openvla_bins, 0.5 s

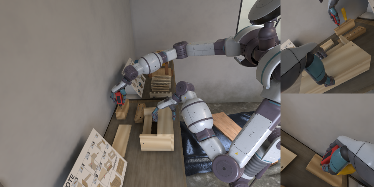R -161 58 1410, 10 87 49, -99 6 10, 35, tips 22 29 153, 30 84 155, 5 85 154. L 160 158 1176, 8 87 48, 99 -2 -13, 88, tips 21 -4 153, 29 -112 155, 5 -113 154. Base. Camera 1704, -9 -87 -49

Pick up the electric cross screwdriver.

124 93 110 128 128 128 44 128 128 128 128 128 128 128 128 128 128 128 128 128 128 128 158 128 128 128 128 128 128 128 128 128 128 128 128
